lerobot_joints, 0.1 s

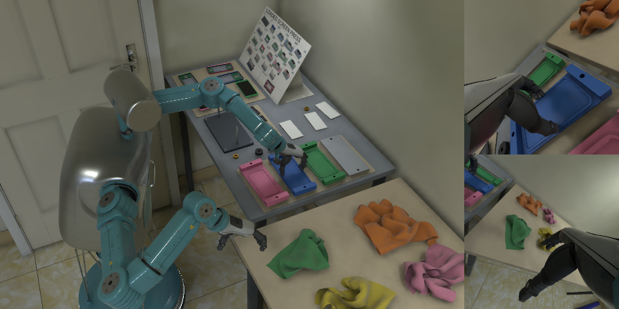R joints 134 84 -87 123 86 -86 39, 474 -370 193, 0 0 -100, 100 0 0, 96, tips 15 -12 123, 21 106 124, 4 106 125. L joints 114 11 -105 69 65 -74 85, 699 84 34, 0 1 -100, -94 -34 0, 65, tips 15 -6 125, 21 -85 126, 4 -88 125. Torso joints 158. Base. Camera 426 -1204 1318, 3 73 -68, 100 -6 -2
{"right_j1.pos": 134.4, "right_j2.pos": 84.0, "right_j3.pos": -86.8, "right_j4.pos": 122.8, "right_j5.pos": 86.4, "right_j6.pos": -86.0, "right_j7.pos": 38.8, "right_grip.pos": 100, "right_thumb_x.pos": 15.0, "right_thumb_y.pos": -12.0, "right_thumb_z.pos": 123.1, "right_index_x.pos": 21.2, "right_index_y.pos": 105.6, "right_index_z.pos": 124.3, "right_middle_x.pos": 4.0, "right_middle_y.pos": 106.3, "right_middle_z.pos": 125.3, "left_j1.pos": 114.2, "left_j2.pos": 11.5, "left_j3.pos": -105.5, "left_j4.pos": 69.5, "left_j5.pos": 64.9, "left_j6.pos": -73.8, "left_j7.pos": 84.6, "left_grip.pos": 68, "left_thumb_x.pos": 14.9, "left_thumb_y.pos": -6.3, "left_thumb_z.pos": 125.0, "left_index_x.pos": 21.2, "left_index_y.pos": -85.0, "left_index_z.pos": 125.6, "left_middle_x.pos": 4.4, "left_middle_y.pos": -88.0, "left_middle_z.pos": 125.0, "t1.pos": 158.3, "forward.pos": 0.0, "left.pos": 0.0, "turn_left.pos": 0.0}

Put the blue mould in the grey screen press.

{"right_j1.pos": 134.4, "right_j2.pos": 84.0, "right_j3.pos": -86.8, "right_j4.pos": 122.8, "right_j5.pos": 86.4, "right_j6.pos": -86.0, "right_j7.pos": 38.8, "right_grip.pos": 100, "right_thumb_x.pos": 15.0, "right_thumb_y.pos": -12.0, "right_thumb_z.pos": 123.1, "right_index_x.pos": 21.2, "right_index_y.pos": 105.6, "right_index_z.pos": 124.3, "right_middle_x.pos": 4.0, "right_middle_y.pos": 106.3, "right_middle_z.pos": 125.3, "left_j1.pos": 115.3, "left_j2.pos": 11.7, "left_j3.pos": -104.6, "left_j4.pos": 69.7, "left_j5.pos": 65.6, "left_j6.pos": -74.9, "left_j7.pos": 83.8, "left_grip.pos": 52, "left_thumb_x.pos": 15.9, "left_thumb_y.pos": -22.1, "left_thumb_z.pos": 124.2, "left_index_x.pos": 21.0, "left_index_y.pos": -74.6, "left_index_z.pos": 124.8, "left_middle_x.pos": 4.2, "left_middle_y.pos": -82.7, "left_middle_z.pos": 124.3, "t1.pos": 158.5, "forward.pos": 0.0, "left.pos": 0.3, "turn_left.pos": 0.0}
